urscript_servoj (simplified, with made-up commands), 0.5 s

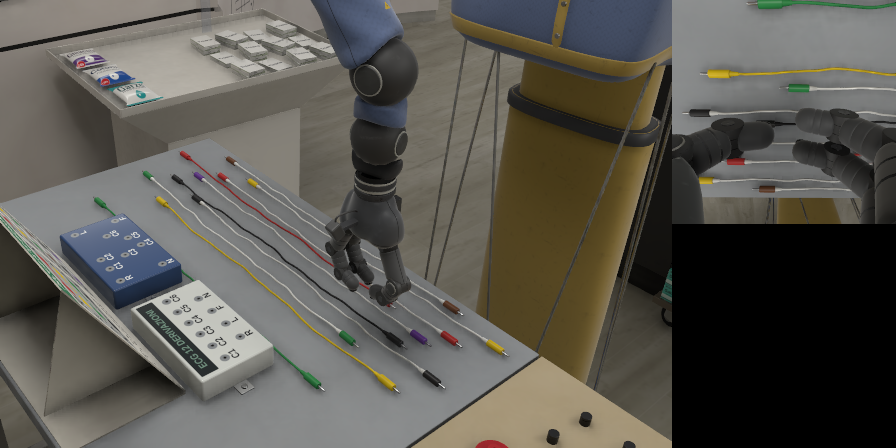R joints 105 2 -141 109 -38 1 -70, 626 31 109, 0 0 -100, -18 -98 0, 16, tips 0 -20 158, 15 19 160, -15 19 160. Torso joints 928. Base. Camera 1382 607 836, -64 -55 -54, -67 75 3
servoj([1.8406, 0.0394, -2.4628, 1.8961, -0.6628, 0.0130, -1.2209])
rq_move(228)
set_thumb([0.000, -0.020, 0.158])
set_index([0.015, 0.019, 0.160])
set_middle([-0.015, 0.019, 0.160])
set_torso([0.928])
set_base([0.000, 0.000, 0.0000])

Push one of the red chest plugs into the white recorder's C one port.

servoj([1.7481, 0.1331, -2.4011, 1.8766, -0.7554, -0.0550, -1.3089])
rq_move(227)
set_thumb([0.000, -0.021, 0.159])
set_base([0.000, 0.000, 0.0008])
